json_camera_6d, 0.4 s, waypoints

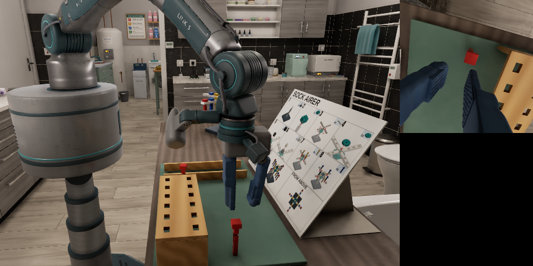R 68 134 546, 1 95 32, -100 3 -6, 27. Base. Camera 413, -1 -95 -31
{"arm": {"position": [0.068, 0.134, 0.546], "rotation": [0.066, 0.315, -0.947, -0.998, 0.029, -0.060], "gripper": 0.027}, "base": [0.000, 0.000, 0.000]}

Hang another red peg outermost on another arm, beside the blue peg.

{"arm": {"position": [0.063, 0.147, 0.521], "rotation": [0.041, 0.309, -0.950, -0.999, 0.018, -0.037], "gripper": 0.027}, "base": [0.000, 0.000, 0.000]}
